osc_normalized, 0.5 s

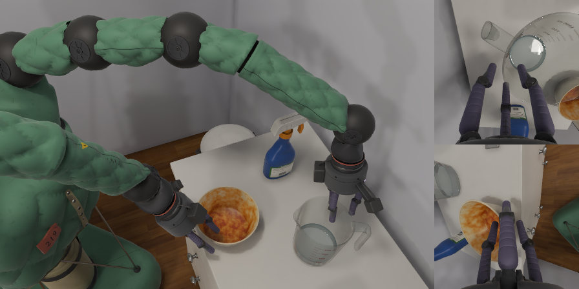R 503 106 53, 52 12 -84, -27 -91 -30, 44. L 760 267 115, 17 -14 -98, -30 -95 8, 44. Camera 669 -228 880, -24 57 -78, 92 40 1

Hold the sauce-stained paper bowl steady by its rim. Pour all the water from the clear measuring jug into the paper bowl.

[0.000, 0.003, 0.001, 0.000, 0.000, 0.000, 0.92, 0.003, 0.000, -0.002, 0.000, 0.000, 0.000, 0.92]
